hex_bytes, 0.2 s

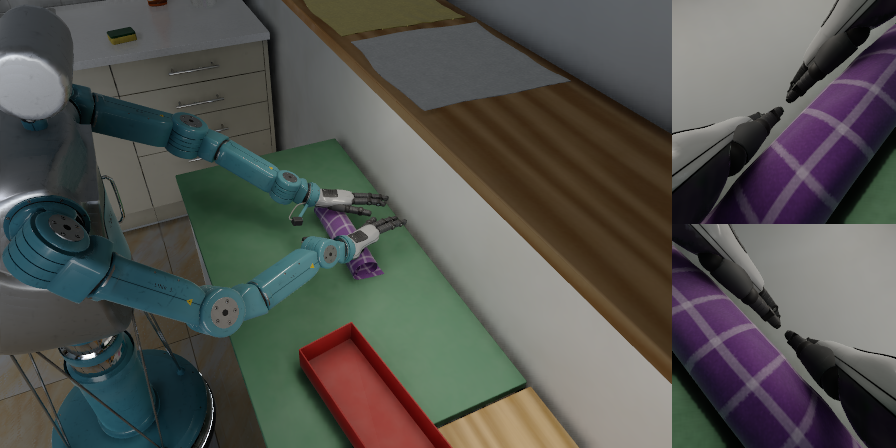R 110 932 909, 37 88 28, 70 -47 54, 30, tips 57 103 75, 27 144 97, 4 153 102. L 61 934 1026, 46 89 6, -88 46 -12, 31, tips 57 -103 76, 27 -143 96, 4 -154 102. Base. Camera 938, 1 68 74, 100 -1 0

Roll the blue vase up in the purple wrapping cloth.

8616E76F0800800800B127F38077F880080080080080080086591D6EF7FB7F9804AED80F8037F1800800800800800800800800800
